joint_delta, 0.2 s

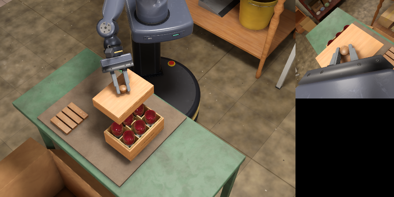R joints 34 32 102 78 29 72, 542 -198 193, 72 9 -68, 13 -99 1, 27. Torso joints 503. Base. Camera 1408 -242 1260, -60 9 -79, 18 98 -2

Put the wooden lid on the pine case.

R452539437478472563473 B500500500
